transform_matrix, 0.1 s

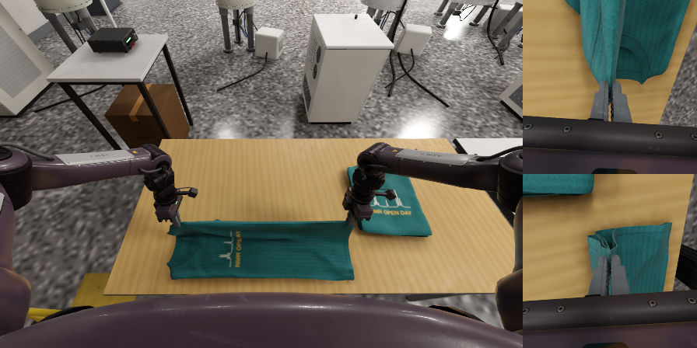R 424 -321 121, -26 0 -97, -97 0 26, 3. L 421 304 117, -26 0 -96, -96 -1 26, 3. Base. Head 0 54. Camera 130 0 831, 58 0 -81, 0 -100 0
right matrix: 0.001 -0.966 -0.259 0.424 -1.000 -0.002 0.003 -0.321 -0.004 0.259 -0.966 0.121; gripper: 0.003
left matrix: 0.012 -0.964 -0.264 0.421 -1.000 -0.012 0.002 0.304 -0.005 0.264 -0.965 0.117; gripper: 0.003
base: 0.000 0.000 0.000
head: -0.001 0.948

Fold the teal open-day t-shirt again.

right matrix: 0.001 -0.966 -0.260 0.428 -1.000 -0.002 0.003 -0.321 -0.003 0.260 -0.966 0.115; gripper: 0.000
left matrix: 0.011 -0.964 -0.265 0.424 -1.000 -0.012 0.002 0.305 -0.005 0.265 -0.964 0.113; gripper: 0.000
